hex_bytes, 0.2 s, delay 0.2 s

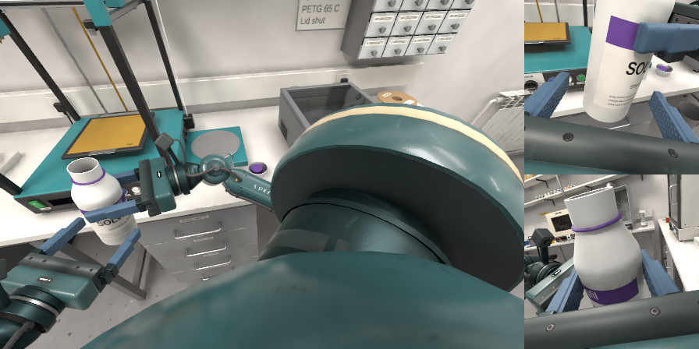R -291 284 212, -90 -9 -43, -43 -1 90, 64. L -300 351 187, 10 21 97, 98 15 -13, 100. Camera 1415, 0 72 69, 100 0 0

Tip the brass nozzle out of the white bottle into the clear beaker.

7659046B57467D89428198158276B671B75576B180
